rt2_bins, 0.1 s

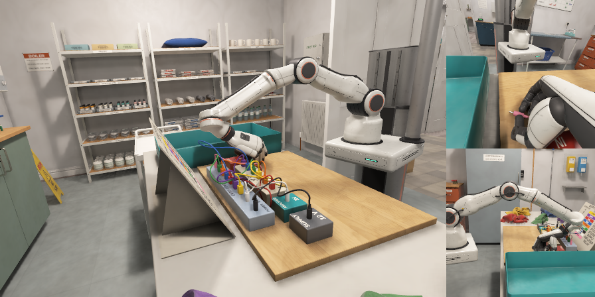R 525 -238 16, -35 -31 -88, -70 72 3, 0, tips 26 53 155, 26 82 156, 9 61 105, -14 57 93, -30 55 85. Base. Camera 1194 536 388, -53 -80 -29, -82 57 -6

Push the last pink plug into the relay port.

0 128 128 128 128 128 128 255 129 135 124 129 122 124 128 128 127 128 127 128 128 128 127 128 128 128
